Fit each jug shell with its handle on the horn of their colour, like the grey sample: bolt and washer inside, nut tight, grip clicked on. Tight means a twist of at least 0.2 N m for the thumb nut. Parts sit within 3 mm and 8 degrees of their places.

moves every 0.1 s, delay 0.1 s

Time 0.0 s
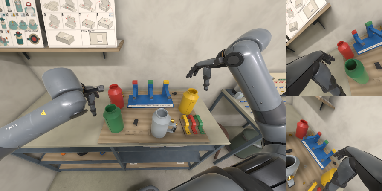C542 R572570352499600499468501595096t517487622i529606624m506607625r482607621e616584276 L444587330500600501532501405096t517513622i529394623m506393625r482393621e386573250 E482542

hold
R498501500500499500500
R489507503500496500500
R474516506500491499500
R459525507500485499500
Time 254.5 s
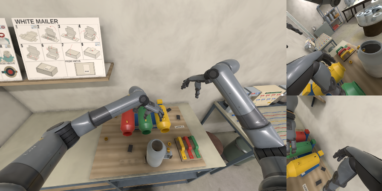C541 R577598368499600499450500587088t517494624i528599625m506599625r483599622e612591273 L520634345500600501400500505087t517505623i528402625m506401625r483401621e428589291 E495541

R500508501e500508500 L500500501e499505501
R500512501e500512501 Le499508502
R500514500e500515500 Le499509503
R500516499e500517500 Le498510503
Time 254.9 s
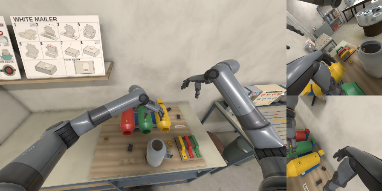C541 R577598368499600499450500587088t517494624i528599625m506599625r483599622e612592272 L520630345500600500400500505087t517505623i528402625m506401625r483401621e428588291 E495541

R500518499e500518500 L500498500e499511504
R500519500e500519500 Le499512504
R500518501e500519501 Le499512504
R500516500e500517501 L500500500e499511503
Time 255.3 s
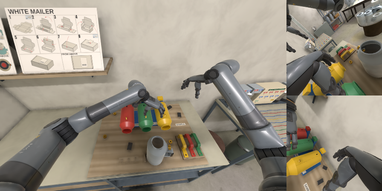C541 R577598368499600499450500587088t517494624i528599625m506599625r483599622e612592272 L520622345500600501400500505087t517505623i528402625m506401625r483401621e427585293 E495541

R500514500e500514500 Le500509502
R499510499e500510500 Le500506502
R499506499e500506500 L500501500
L500501500
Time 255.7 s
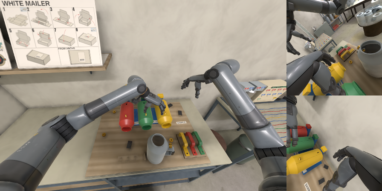C541 R576598368499600499450500587088t517494624i528599625m506599625r483599622e612591272 L520616345500600501400500505087t517505623i528402625m506401625r483401621e427583294 E495541

L500500500
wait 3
Rt500499500i500501500m500501500r500497500
Rt500497499i500504500m500503500r502475496
Rt500495498i501506499m500506500r504449477
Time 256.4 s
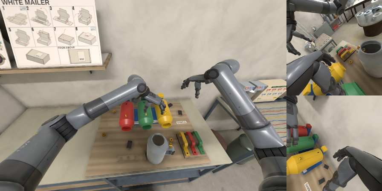C541 R577598368499600499450500587091t516493624i529601625m506600625r483591621e612591272 L520616345500600500400500505087t517505623i528402625m506401625r483401621e427582294 E495541

R500500500t500494498i501506499m500507500r504448453
Rr502469452
Rm500503500r500492469
Rr500500488
